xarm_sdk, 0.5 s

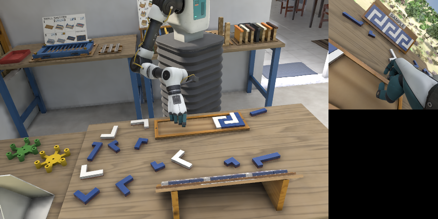R 392 -385 873, 1 4 -100, 89 -46 -1, 15, tips 17 26 106, 17 68 107, 7 43 74, -10 40 66, -22 39 60. Base. Camera 1164 -944 1536, -73 44 -52, 56 83 -8
arm.set_servo_cartesian([391.5, -384.7, 873.3, -179.7, -2.1, 62.3])
arm.set_gripper_position(134)
arm.move_thumb(17.3, 25.7, 106.2)
arm.move_index(17.2, 68.4, 107.4)
arm.move_middle(6.7, 43.2, 73.7)
arm.move_ring(-10.0, 39.9, 65.8)
arm.move_little(-21.7, 39.2, 59.6)
base.move(0.0, 0.0, 0.0)

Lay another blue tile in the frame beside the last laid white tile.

arm.set_servo_cartesian([371.6, -455.6, 870.9, -180.0, -1.2, 22.5])
arm.set_gripper_position(136)
arm.move_thumb(17.8, 25.5, 106.6)
arm.move_index(17.1, 68.4, 107.5)
arm.move_middle(6.7, 43.2, 73.8)
arm.move_little(-21.5, 39.3, 59.6)
base.move(0.0, -0.1, 0.0)
